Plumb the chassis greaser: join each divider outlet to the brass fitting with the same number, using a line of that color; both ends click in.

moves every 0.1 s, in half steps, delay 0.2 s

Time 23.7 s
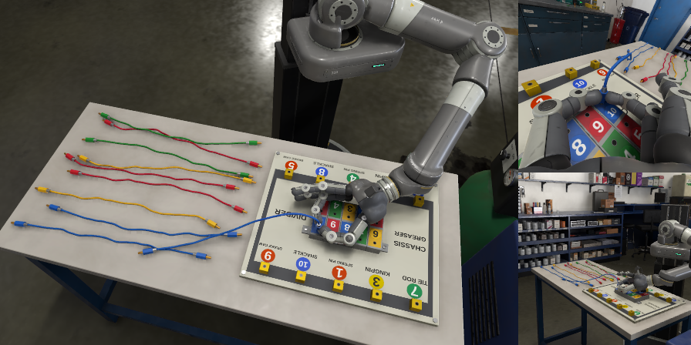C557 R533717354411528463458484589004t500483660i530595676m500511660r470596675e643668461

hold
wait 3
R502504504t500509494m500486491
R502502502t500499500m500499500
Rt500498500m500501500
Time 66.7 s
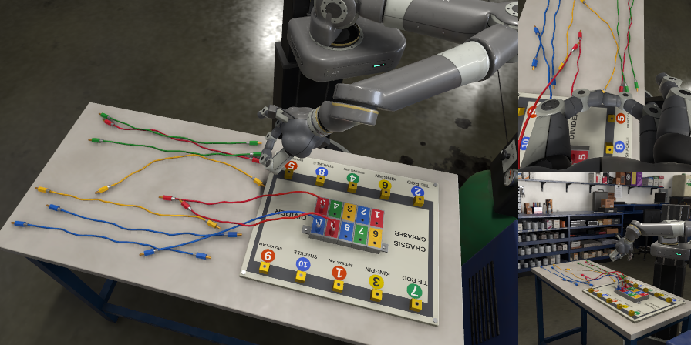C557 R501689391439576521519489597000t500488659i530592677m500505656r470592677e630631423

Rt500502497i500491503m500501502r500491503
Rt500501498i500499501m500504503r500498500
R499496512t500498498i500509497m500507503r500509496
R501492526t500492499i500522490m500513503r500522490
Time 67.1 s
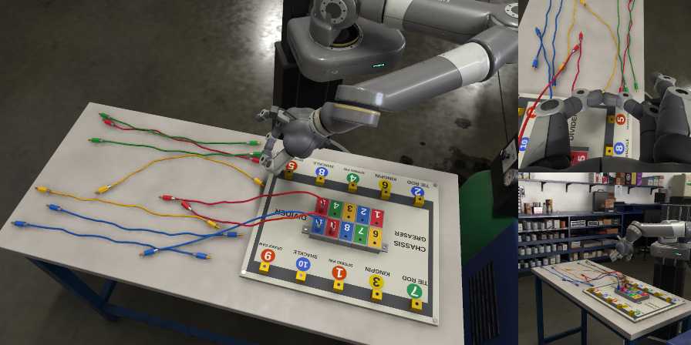C557 R501689391439576521519489597000t500487659i530584680m500507657r470584680e631631423

R500490544499498492500t500488500i500534481m500515502r500531484
R500492556496494484500t500489500i500523487m500512501r500529482
R496502565493492473500i500516489r500519487e484424504
R497514569492488461500t500497500i500510492m500502500r500511491e460418480
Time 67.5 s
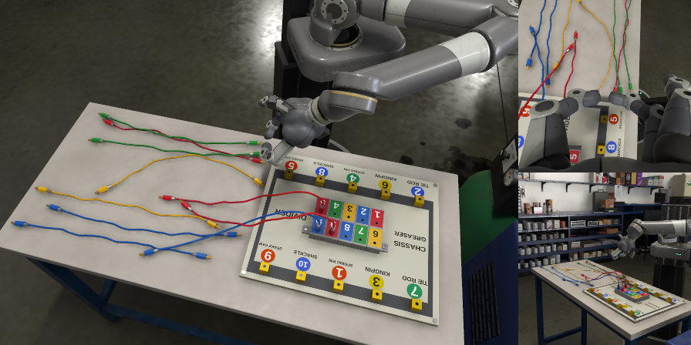C557 R502688401445582517515490598022t500476658i530615664m500522660r470616663e631623427

R494528557493486454500i500508493r500506495e431414451
R492538545493486450500t500501500m500499500e404418429
R494546537495486452500t500501500i500503498e386424425
R495554535496486458500e373428434
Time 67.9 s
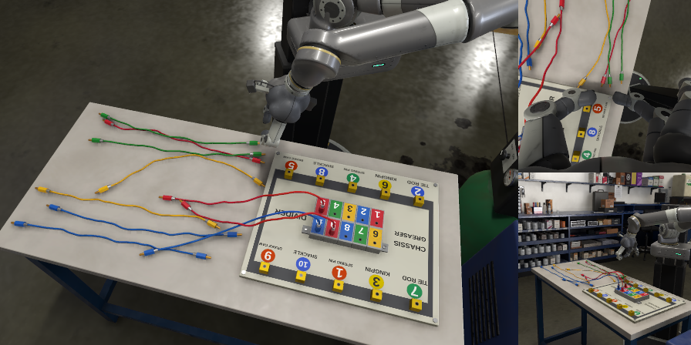C557 R501694412471595509503492600025t500475658i530623658m500523660r470624657e617605417

R497562532496488464500t500501500m500499500
R499568526500490476500
R500570520501492486500
R502564516
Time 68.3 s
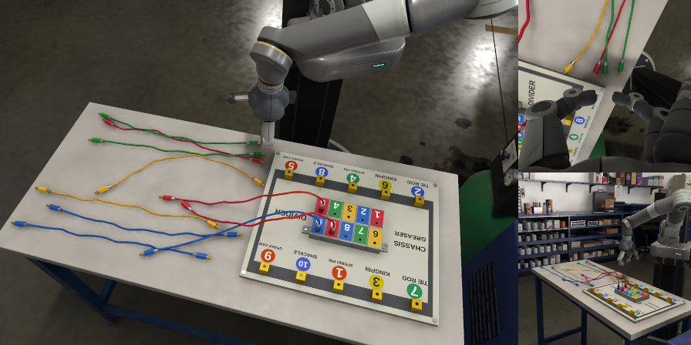C557 R501710420498600505491495599023t500476658i530625657m500522660r470624657e590593404

R499552510
R499534506
R500520504
R500510502
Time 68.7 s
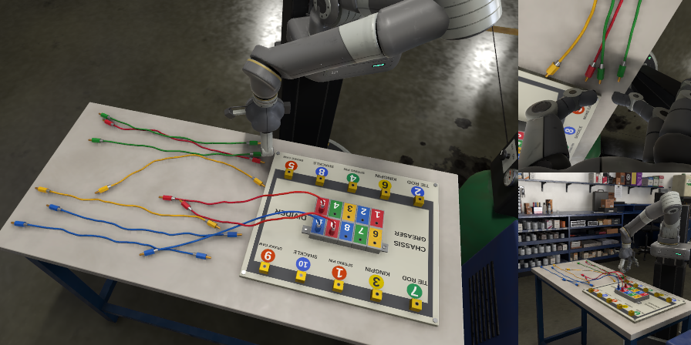C557 R501720422499600505490495599023t500476658i530625657m500522660r470624657e583598397

R500504500
hold
hold
hold
R502510500500504500500
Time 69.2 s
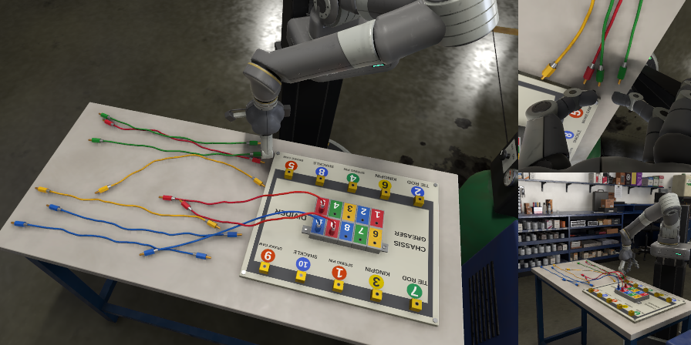C557 R501721422499600505490495599022t500476658i530625657m500522660r470624657e583600397

R502522498500508498500
R502532498500508498500
R502538498500506500500
R500532496
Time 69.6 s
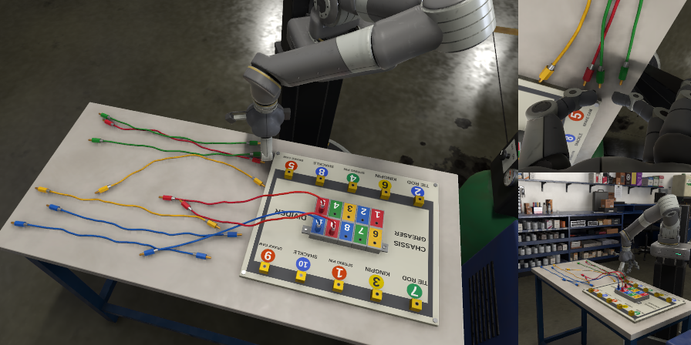C557 R501726421500600505495495600022t500476658i530625657m500522660r470624657e581603394

R497522494500502500500
R491512491
R483504490
R477502494
